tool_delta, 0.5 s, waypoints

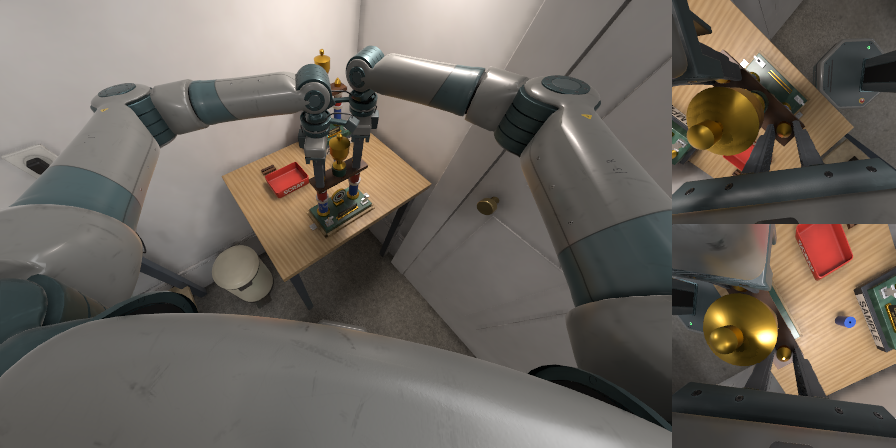R 65 510 538, 0 100 0, 5 0 100, 34. L -46 511 460, 0 100 0, -5 0 -100, 34. Base. Camera 727, 0 86 51, 100 0 0

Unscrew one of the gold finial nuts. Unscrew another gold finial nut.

R500500500500500454466 L500500500500500454466 B500500500
